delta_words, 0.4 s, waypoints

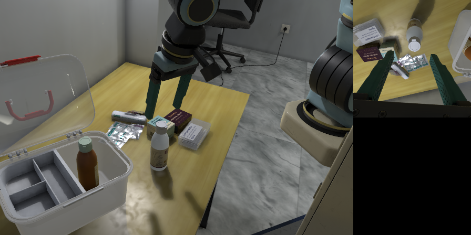R 6 355 547, -13 98 16, -77 0 -63, 64. Camera 1241, 5 57 82, 100 -9 0

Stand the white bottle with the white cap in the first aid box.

R left 2 down 95 near 4
